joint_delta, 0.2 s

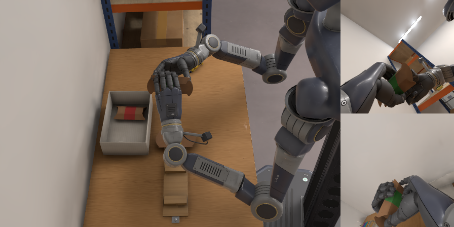R joints 32 19 -45 106 79 -46 38, 472 40 1037, -11 99 4, 99 11 4, 72, tips 15 -12 123, 15 106 123, 6 43 74, -10 40 66, -22 39 59. L joints 47 24 -52 93 132 -61 -91, 473 36 1036, 33 -93 -16, 3 18 -98, 40, tips 15 -16 124, 21 -73 125, 4 -70 124, -12 -78 121, -28 -75 109. Torso joints 515. Base. Camera 249 951 1993, 16 -63 -76, -98 -19 -5

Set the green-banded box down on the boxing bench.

R506501504500507492497501t500500500i500500500m500500500r500500500l500500499 L500500500500500500500485t500483498i501509499m500501499r500504500l500503500 B500500500
